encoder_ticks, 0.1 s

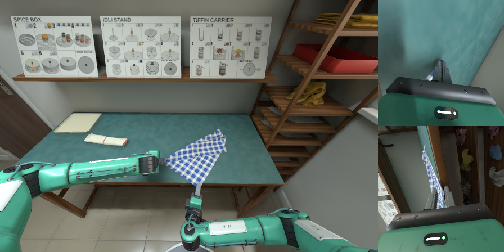R joints 27 21 -95 107 -49 -103 9, 430 -47 786, 95 -20 -25, -25 5 -97, 19. L joints 56 44 -91 113 18 -69 -6, 576 177 810, 62 0 -79, 79 0 62, 2. Torso joints 672. Base. Head 0 42. Camera 138 1 1470, 74 0 -67, 0 -100 0
2356,2283,962,3269,1495,873,2149,19,2690,2549,1011,3331,2257,1258,1985,2,672,0,0,2048,2048,2526

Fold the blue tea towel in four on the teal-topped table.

2308,2248,1038,3240,1473,846,2118,19,2690,2549,1011,3332,2257,1259,1985,0,672,0,0,2048,2048,2526
